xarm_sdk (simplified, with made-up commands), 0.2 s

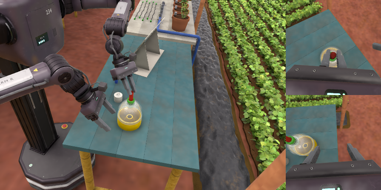R 521 -180 204, 59 15 -79, 24 -97 -1, 80. L 537 5 212, 53 -26 -80, -44 -90 0, 18. Base. Camera 763 -652 802, -19 73 -66, 94 33 10
right.set_servo_cartesian([520.7, -180.0, 204.3, -179.6, -37.4, 13.4])
right.set_gripper_position(620)
left.set_servo_cartesian([536.8, 4.8, 212.3, 179.8, -36.4, -25.7])
left.set_gripper_position(136)
base.move(0.0, 0.0, 0.0)

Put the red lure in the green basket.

right.set_servo_cartesian([520.5, -180.0, 203.9, -179.7, -37.4, 13.4])
left.set_servo_cartesian([536.2, 5.8, 196.0, 179.7, -36.5, -25.7])
left.set_gripper_position(93)
